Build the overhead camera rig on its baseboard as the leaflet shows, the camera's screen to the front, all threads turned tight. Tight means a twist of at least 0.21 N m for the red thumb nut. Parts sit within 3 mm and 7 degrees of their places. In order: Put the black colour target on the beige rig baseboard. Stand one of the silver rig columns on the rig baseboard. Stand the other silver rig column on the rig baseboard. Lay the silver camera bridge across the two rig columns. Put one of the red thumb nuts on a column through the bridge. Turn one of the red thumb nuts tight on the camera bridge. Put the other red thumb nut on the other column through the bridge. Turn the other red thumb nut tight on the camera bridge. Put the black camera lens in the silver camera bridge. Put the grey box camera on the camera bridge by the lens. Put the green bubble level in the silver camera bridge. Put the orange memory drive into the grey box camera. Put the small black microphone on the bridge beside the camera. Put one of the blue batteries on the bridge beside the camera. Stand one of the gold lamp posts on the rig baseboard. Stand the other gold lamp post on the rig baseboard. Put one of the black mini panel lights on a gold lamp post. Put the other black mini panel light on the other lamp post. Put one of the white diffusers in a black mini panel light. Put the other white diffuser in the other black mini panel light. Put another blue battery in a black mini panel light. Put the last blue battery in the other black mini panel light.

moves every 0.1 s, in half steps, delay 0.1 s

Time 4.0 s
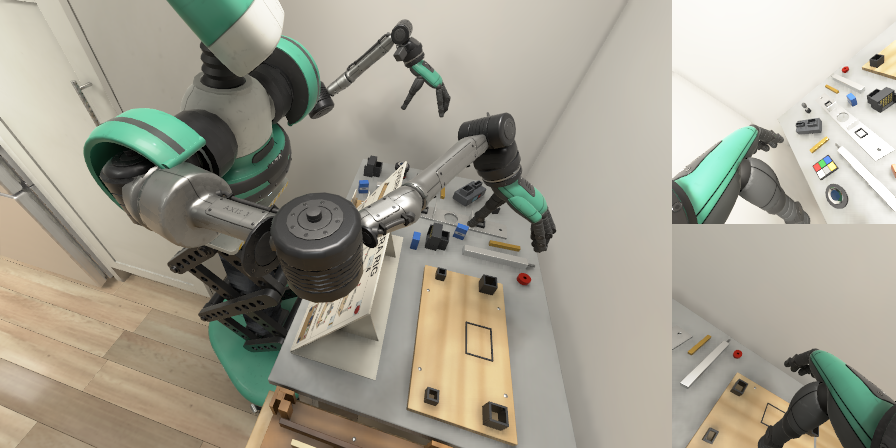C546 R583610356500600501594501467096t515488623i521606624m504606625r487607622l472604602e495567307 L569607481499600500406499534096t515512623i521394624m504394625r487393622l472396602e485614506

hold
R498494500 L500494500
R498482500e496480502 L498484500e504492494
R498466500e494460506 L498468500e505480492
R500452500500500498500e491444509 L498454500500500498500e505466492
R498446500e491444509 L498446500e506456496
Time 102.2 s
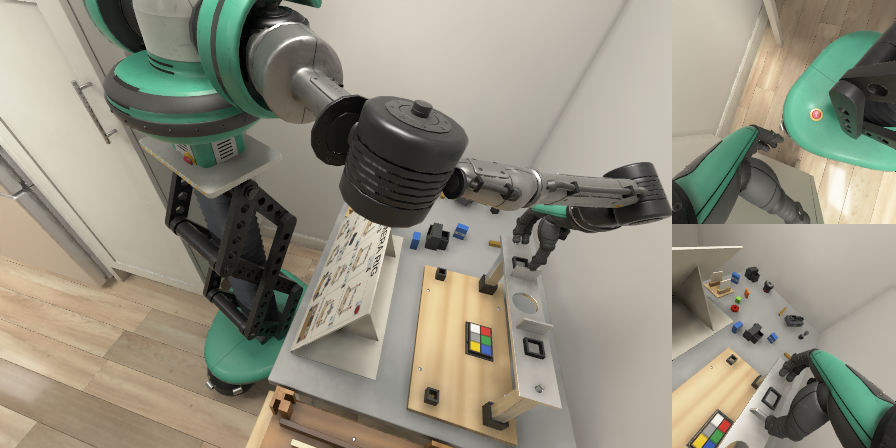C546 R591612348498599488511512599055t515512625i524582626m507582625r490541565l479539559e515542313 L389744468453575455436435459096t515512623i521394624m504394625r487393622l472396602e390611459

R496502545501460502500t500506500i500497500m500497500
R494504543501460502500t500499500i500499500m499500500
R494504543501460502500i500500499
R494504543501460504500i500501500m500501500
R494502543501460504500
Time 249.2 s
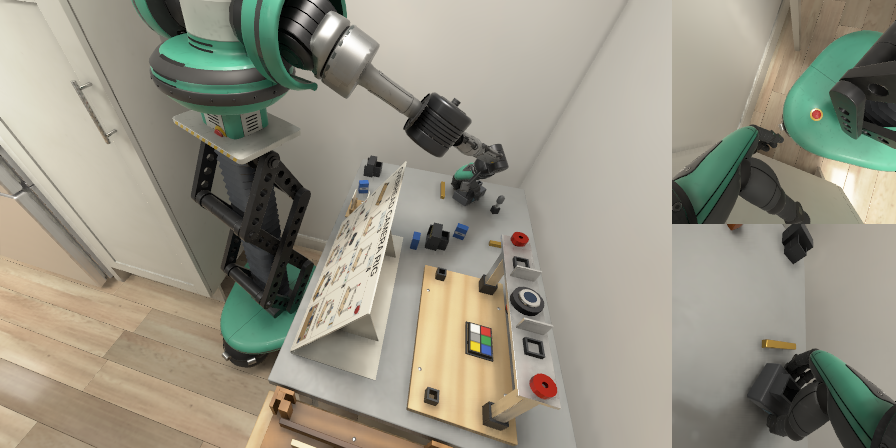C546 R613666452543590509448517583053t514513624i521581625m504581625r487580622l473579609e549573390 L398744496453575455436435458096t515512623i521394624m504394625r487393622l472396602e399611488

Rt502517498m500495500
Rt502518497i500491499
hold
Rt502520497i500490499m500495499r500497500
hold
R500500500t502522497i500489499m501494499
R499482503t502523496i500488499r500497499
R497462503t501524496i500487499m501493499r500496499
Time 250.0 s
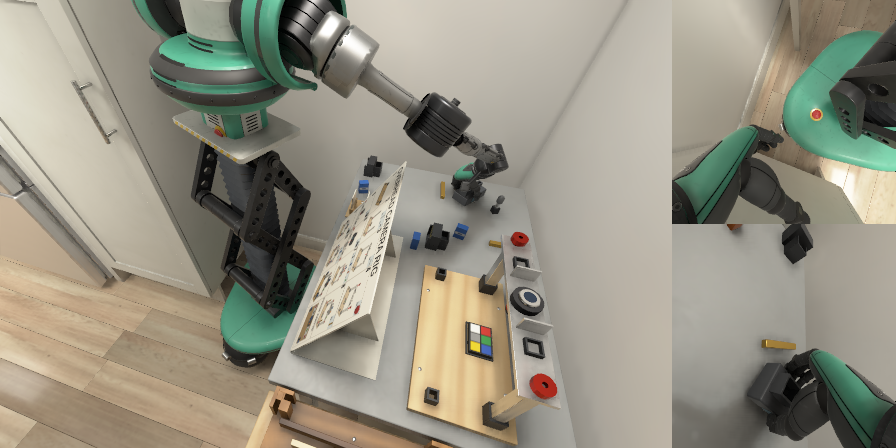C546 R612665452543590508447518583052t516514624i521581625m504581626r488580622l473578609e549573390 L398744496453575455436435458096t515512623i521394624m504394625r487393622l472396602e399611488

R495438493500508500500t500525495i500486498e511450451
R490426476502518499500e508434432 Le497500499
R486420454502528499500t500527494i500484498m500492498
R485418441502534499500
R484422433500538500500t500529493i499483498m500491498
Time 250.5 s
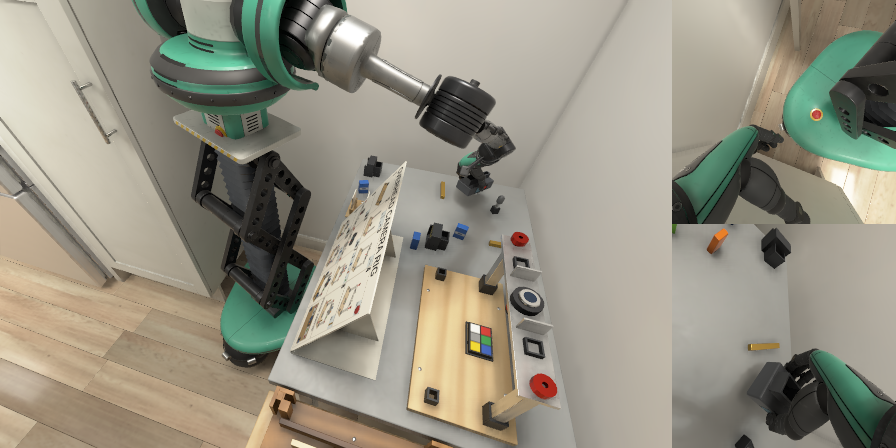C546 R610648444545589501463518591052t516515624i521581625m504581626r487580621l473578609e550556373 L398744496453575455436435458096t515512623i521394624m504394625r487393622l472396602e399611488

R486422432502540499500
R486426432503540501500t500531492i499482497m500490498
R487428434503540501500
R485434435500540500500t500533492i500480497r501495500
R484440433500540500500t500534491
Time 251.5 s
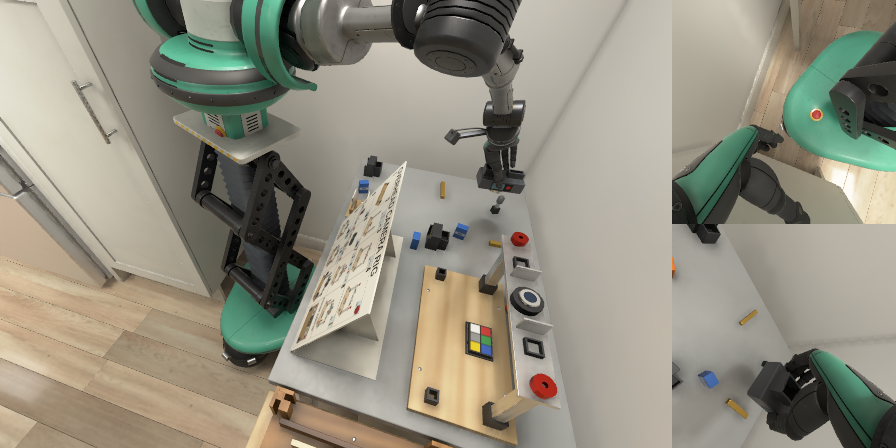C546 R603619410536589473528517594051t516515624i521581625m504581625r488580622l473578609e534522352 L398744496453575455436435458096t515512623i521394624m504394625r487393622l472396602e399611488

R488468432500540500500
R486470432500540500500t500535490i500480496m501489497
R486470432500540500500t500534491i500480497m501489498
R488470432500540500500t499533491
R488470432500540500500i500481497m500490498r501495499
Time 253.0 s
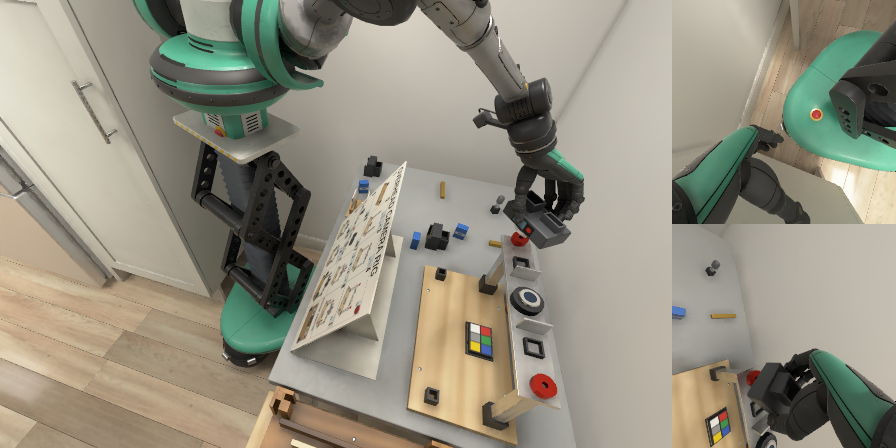C546 R593601354493590457597516517052t514515624i522581625m504581626r488580622l473578609e507507342 L398744496453575455436435458096t515512623i521394624m504394625r487393622l472396602e399611488

R487496430499540498500
R488496432500540500500
R489496429500540500500
R489498429500538500500
R488510432500538500500t501531492r500495499
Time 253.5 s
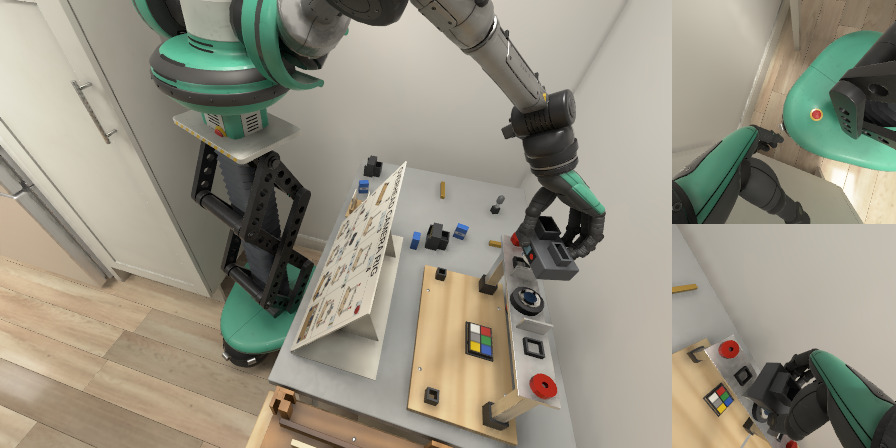C546 R589601337480590461598515485052t514515624i522581625m504581626r488580622l473578609e506506342 L398744496453575455436435458096t515512623i521394624m504394625r487393622l472396602e399611488

R489522440498534501500
R493532460497524499500
R496534480499512498500t502532491
R498522494
hold
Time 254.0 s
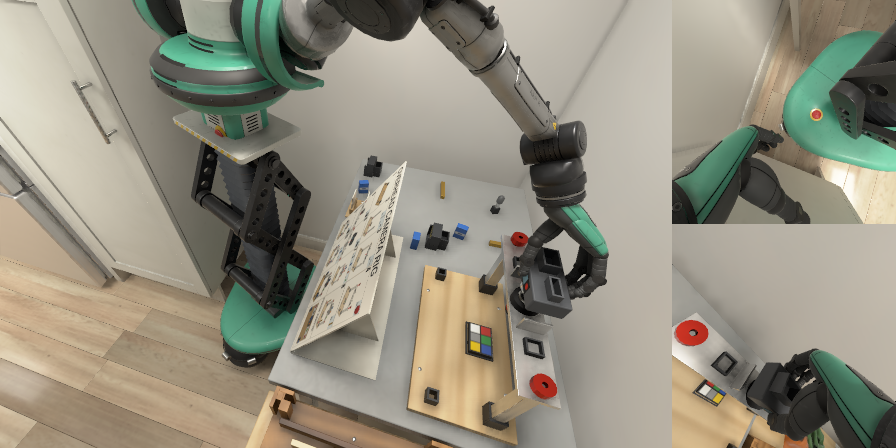C546 R587608326472590467592515464052t515515624i522581625m504581626r488581621l473578609e509509342 L398744496453575455436435458096t515512623i521394624m504394625r487393622l472396602e399611488

Rt501533491i499481497
R498496501498500501500
R500498500
hold
hold
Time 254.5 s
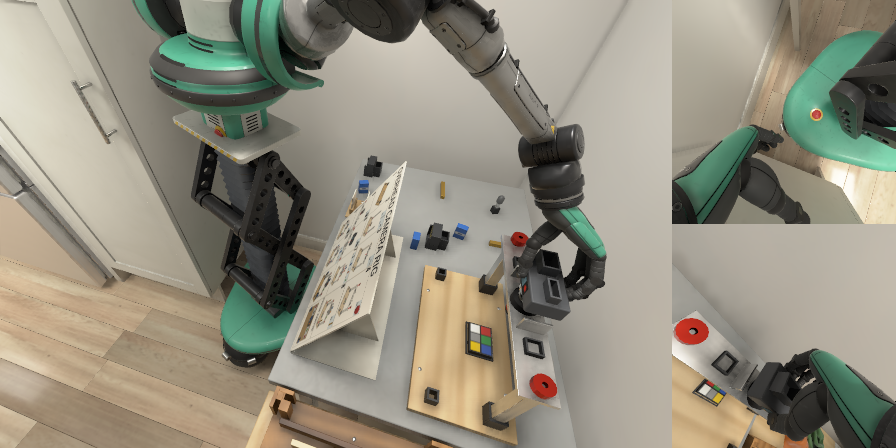C546 R587608326472590466592515464051t515515624i521581625m504581626r488580621l473578609e510510342 L398744496453575455436435458096t515512623i521394624m504394625r487393622l472396602e399611488

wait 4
R499496503
hold
hold
hold
R497504503499496503500
R496510506500494504500
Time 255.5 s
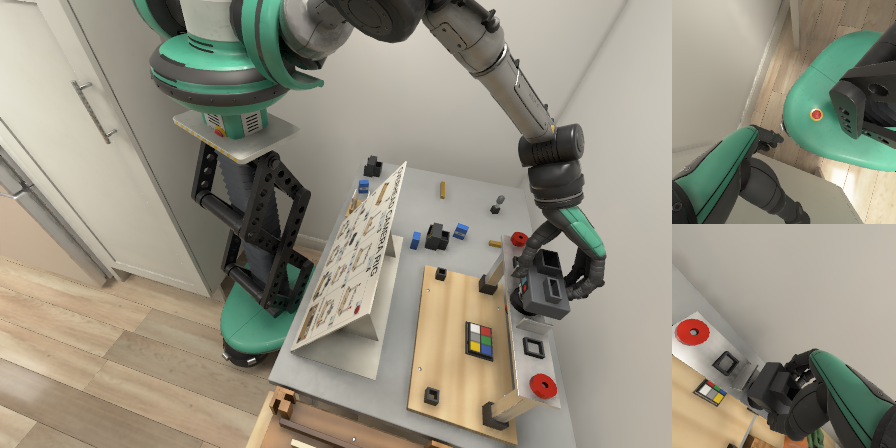C546 R587608326472590466592515464051t515515624i521581625m504581626r488580621l473578609e510510342 L398744496453575455436435458096t515512623i521394624m504394625r487393622l472396602e399611488

R497512503
R499508498
R500508496
R499510498
R498512501
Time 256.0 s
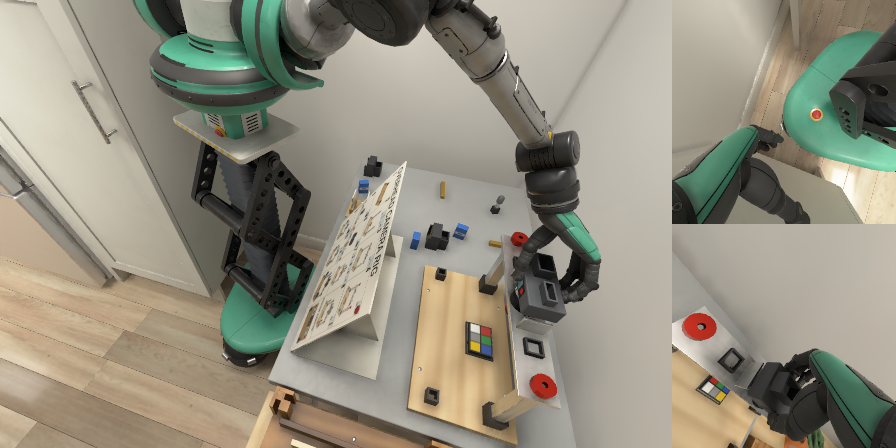C546 R587611326471589465593517466051t515515624i521581625m504581626r488580621l473578609e512511342 L398744496453575455436435458096t515512623i521394624m504394625r487393622l472396602e399611488

R499512503
hold
hold
R499500503
hold
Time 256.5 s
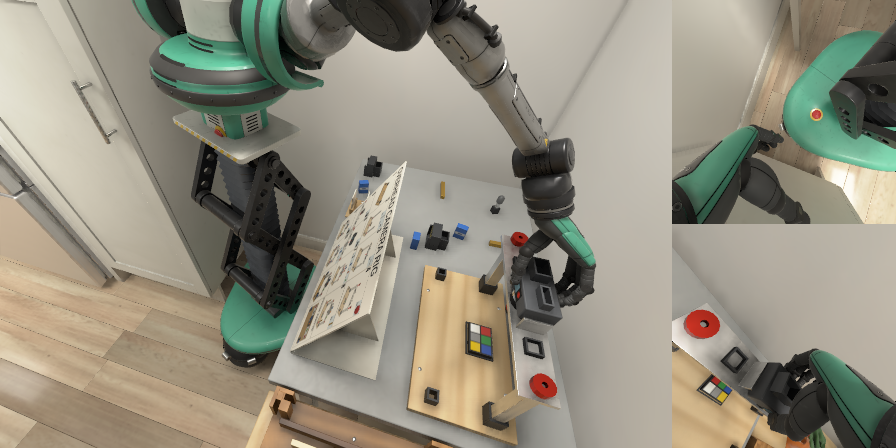C546 R586613326471589465593517466051t514515624i521581625m504581626r488581621l473578609e512512342 L398744496453575455436435458096t515512623i521394624m504394625r487393622l472396602e399611488

hold
Rt501517497i500490499m500494499r500497500
R500498500t501500500i500499500m500499500r500499500
Rt500499500i500501500m500501500r500501500l500501500
Rt500499500i500502500m500502500r500502500l500502500
Rt500499500i500502500m500503500r500503500l500503500
Rt500498500i500503500m500503500r500503500l500504500
Rt500492500i500508500m500507500r500507500l501507500
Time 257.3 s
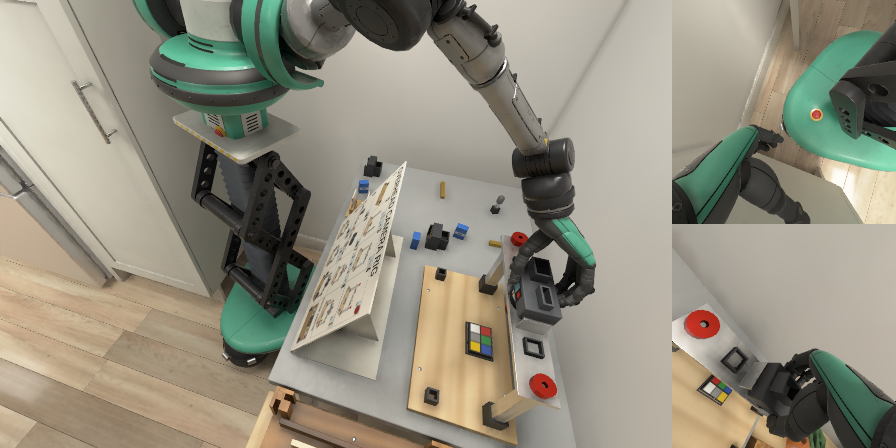C546 R587613326471589465593517466057t514512624i521584625m504584626r487583621l473580609e512511342 L398744496453575455436435458096t515512623i521394624m504394625r487393622l472396602e399611488

R500496500t500493500i500506500m500505500r500505500
R500484500t500496500i500503500m500502500r500503500
R500472500i500498500m500499500l500501500
R500458500i500497500l500501500e480488497
R498450501t501500500l499501500
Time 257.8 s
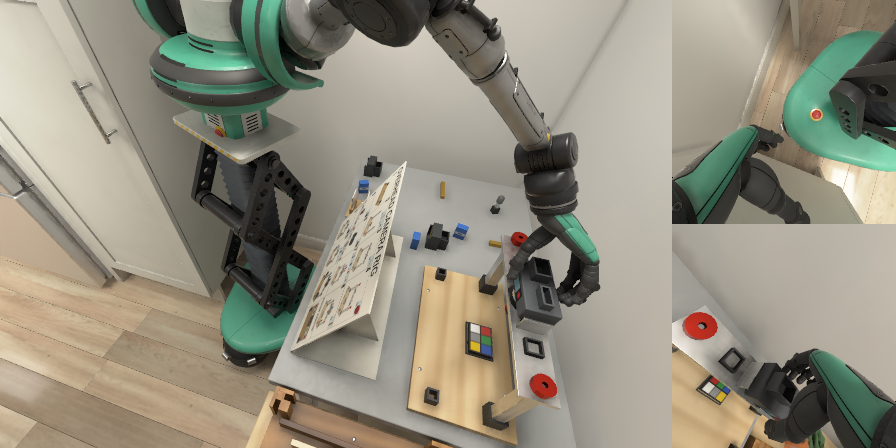C546 R587610326471589465593517466069t514506624i521589625m504589626r487588621l473587609e511510342 L398744496453575455436435458096t515512623i521394624m504394625r487393622l472396602e399611488

R498452501l499502500
R499464498
R500480500
hold
hold
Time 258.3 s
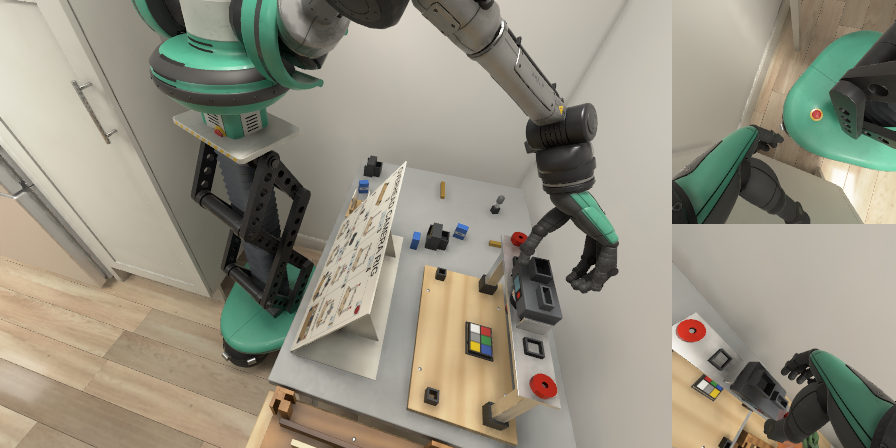C546 R586601326471589465593517466067t515506624i521587625m504588626r487588621l472590609e506507342 L398744496453575455436435458096t515512623i521394624m504394625r487393622l472396602e399611488

hold
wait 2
Rt500498500i499503500m500494498r500498500
Rt500493501i498509501m500477490r500484496l501495501
Rt500487500i496514500m501463472r501464481l504468497
Rt500485499i495514498m502463459r502456458l507449475
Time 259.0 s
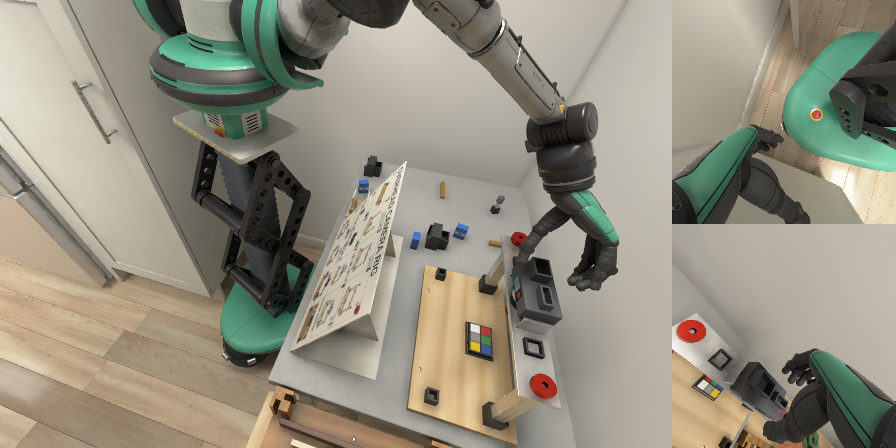C546 R586601326471589465593517466067t515501625i520594626m504573620r487579620l473586610e506507342 L398744496453575455436435458096t515512623i521394624m504394625r487393622l472396602e399611488

Rt500489498i496509497m502478460r502470453l505457455
Rm501492476r501487468l503481456
Rl500500476
Ri500504499m500500497r501500497l500501493
Rr501500498l501500498
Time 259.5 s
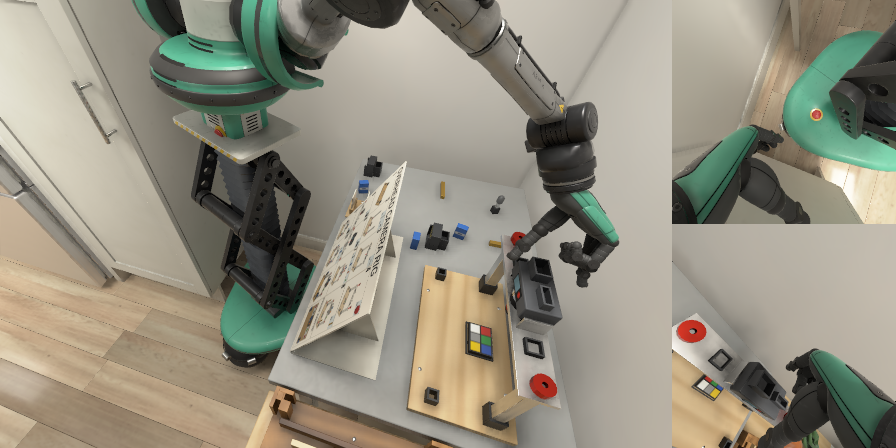C546 R586601327471589465593517466070t515488623i515602625m506544575r490540571l479539563e506507342 L398744496453575455436435458096t515512623i521394624m504394625r487393622l472396602e399611488

Rr500500498l500500498
Rr500500498l501500498
Rr500500498l500500498
R503494512499498498500r500500498
R505486530501496497500t500504501i500499500r500500498l500501499
R508480557503494497500t500512502i500494502
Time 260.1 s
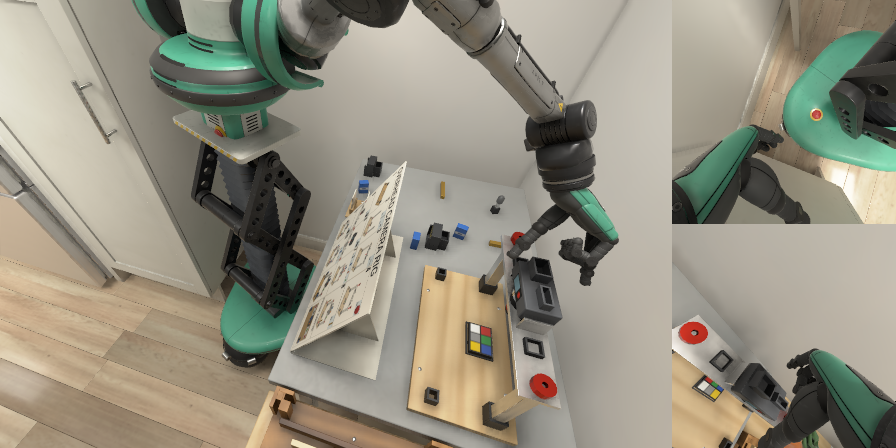C546 R587600328472589465593516467072t515488623i515606624m506544575r490540567l479538560e506507342 L398744496453575455436435458096t515512623i521394624m504394625r487393622l472396602e399611488

R508476581505492496500t500517501i500489501
R505478599504490494500i500484501
R500484608504488494500t500510500
R493494613504488494500t500511500i500489500
R484506612507488495500i500488500
